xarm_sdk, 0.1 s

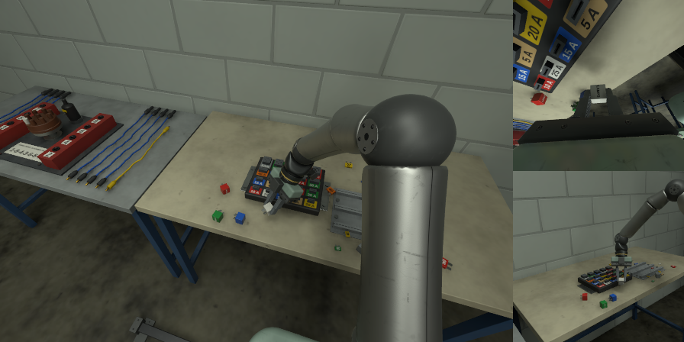R 451 255 70, -31 33 -89, -71 -70 -1, 27. Base. Camera 10 173 688, 67 20 -71, 28 -96 0
arm.set_servo_cartesian([450.6, 255.1, 70.4, -179.2, 27.3, -45.0])
arm.set_gripper_position(206)
base.move(0.0, 0.0, 0.0)

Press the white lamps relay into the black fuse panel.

arm.set_servo_cartesian([464.8, 252.1, 85.6, -179.4, 10.7, -35.0])
arm.set_gripper_position(0)
base.move(0.0, -0.1, 0.0)
